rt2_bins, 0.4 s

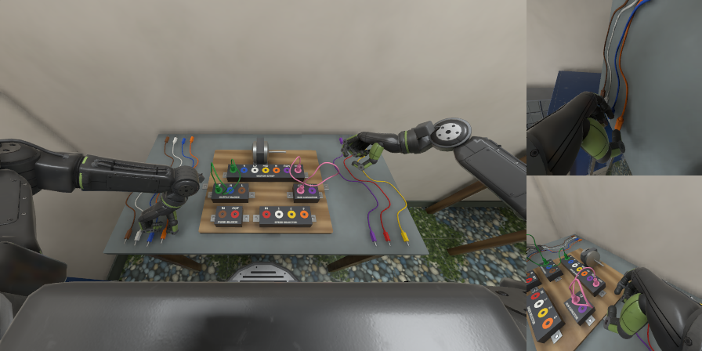R 434 -259 151, -25 54 -81, 91 42 0, 12, tips 17 28 107, 17 66 108, 7 43 74, -10 40 66, -21 39 59. L 252 315 15, -61 5 -79, -17 -98 7, 12, tips 18 -28 106, 18 -66 108, 6 -43 74, -10 -40 66, -21 -39 60. Base. Head 0 56. Camera 93 -1 584, 56 0 -83, 0 -100 0

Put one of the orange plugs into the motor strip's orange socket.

0 128 128 128 128 128 128 225 128 128 128 128 128 128 128 128 128 128 128 128 128 128 128 128 128 120 128 128 128 224 128 128 128 128 128 128 128 128 128 128 128 128 128 128 128 128 128 128 128 128
